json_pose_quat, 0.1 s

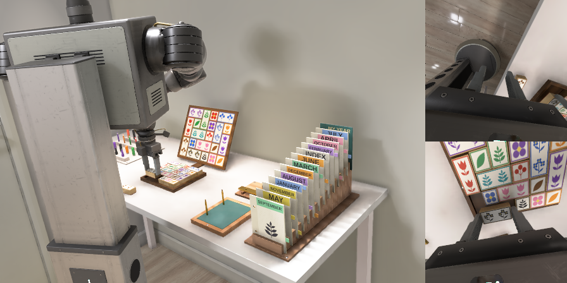R 420 51 854, 0 0 -100, -51 -86 0, 62. L 264 214 882, 0 0 -100, 92 -39 0, 44. Base. Camera -890 -581 1452, 91 25 -33, 23 -97 -11
{"right": {"position": [0.420, 0.051, 0.854], "rotation": [0.000, -0.964, 0.264, -0.001], "gripper": 0.062}, "left": {"position": [0.264, 0.214, 0.882], "rotation": [0.001, 0.833, 0.553, 0.000], "gripper": 0.044}, "base": [0.000, 0.000, 0.000]}

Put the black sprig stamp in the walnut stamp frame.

{"right": {"position": [0.422, 0.049, 0.843], "rotation": [0.001, -0.964, 0.265, -0.002], "gripper": 0.054}}
